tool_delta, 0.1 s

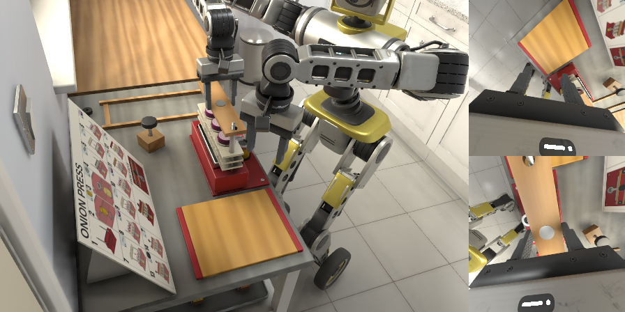R 0 587 851, 5 99 -13, -94 0 -35, 56. L 98 530 600, 0 100 0, -86 0 51, 57. Base. Camera 801, 4 67 74, 100 -6 0

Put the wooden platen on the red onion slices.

R501501503501499500495 L500500500 B500500500
